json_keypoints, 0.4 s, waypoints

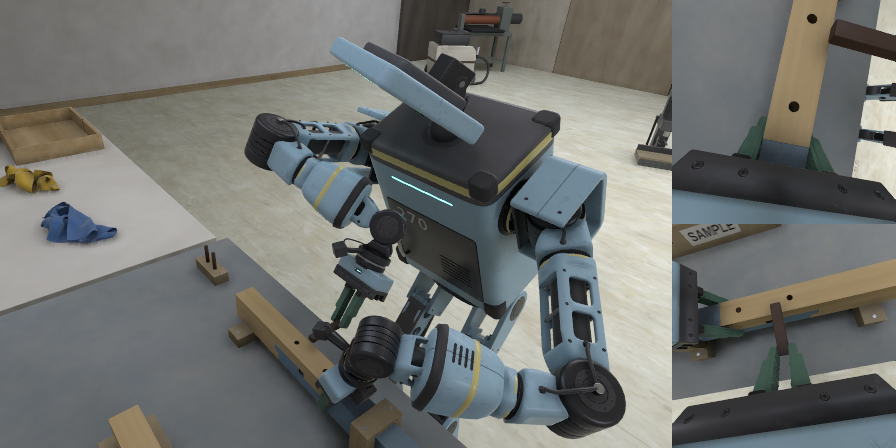R 407 40 113, 55 0 -84, 0 -100 0, 14. L 499 135 48, 0 -42 -91, -100 0 0, 44. Base. Camera 884 564 742, -57 -65 -50, -77 64 4
{"right": {"points": [341.0, 39.2, 213.6, 406.7, 56.8, 113.2, 406.8, 22.7, 113.1]}, "left": {"points": [499.4, 185.0, 157.2, 467.4, 134.8, 48.2, 531.3, 134.7, 48.3]}, "base": [0.0, 0.0, 0.000]}

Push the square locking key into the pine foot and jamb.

{"right": {"points": [332.4, 49.6, 205.4, 398.1, 60.1, 105.0, 398.2, 40.1, 105.0]}, "left": {"points": [500.3, 184.5, 157.3, 473.3, 134.5, 48.2, 527.3, 134.3, 48.3]}, "base": [0.0, 0.1, 0.001]}
